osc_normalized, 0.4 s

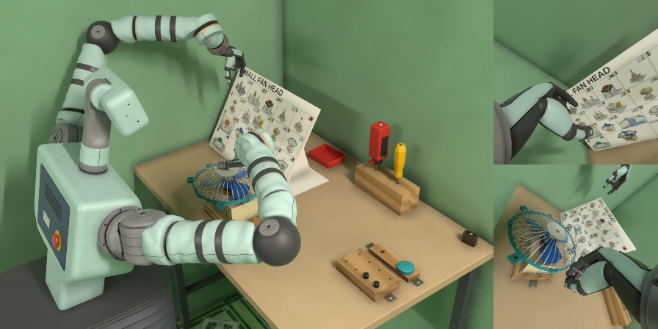R 468 -129 178, 3 3 -100, 63 78 4, 4, tips 13 31 104, 21 47 105, 5 50 105. L 628 220 312, 0 0 -100, -94 -34 0, 28, tips 13 -11 104, 12 -68 105, 5 -37 62. Base. Camera -167 -1153 1006, 43 73 -54, 84 -54 -5

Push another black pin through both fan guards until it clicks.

[-0.244, 0.612, 0.088, 0.021, -0.012, 0.102, 1.00, 0.000, 0.000, 0.000, 0.000, 0.000, 0.000, 0.000, 0.000, 0.000, 0.000, 0.002, -0.001, 0.000, 0.000, 0.000, 0.29, 0.000, 0.000, 0.000, 0.000, 0.000, 0.000, 0.000, 0.000, 0.000, 0.000, 0.000, 0.000]
